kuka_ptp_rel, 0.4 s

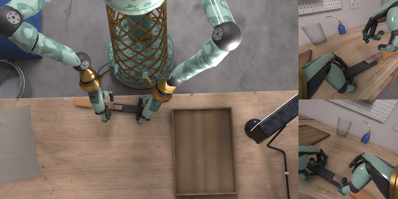R joints 126 32 37 125 37 39 -39, 426 -81 49, 8 41 -91, 99 -17 1, 21, tips 14 16 90, 14 63 91, 6 37 62. L joints 113 16 34 106 1 20 -11, 431 -1 -1, -9 -51 -86, -99 17 1, 13, tips 14 -22 91, 14 -55 92, 6 -38 52. Torso joints 681. Camera 566 38 1087, -16 0 -99, 3 100 0

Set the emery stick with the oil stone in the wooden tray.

R: PTP_REL {A1 -0.08, A2 -0.12, A3 0.00, A4 0.08, A5 -0.17, A6 0.11, A7 0.26}
L: PTP_REL {A1 -0.33, A2 0.01, A3 0.05, A4 -0.19, A5 -0.15, A6 0.06, A7 -0.03}
L: GRIP(0.0)
SET_torso({t1 1.3})
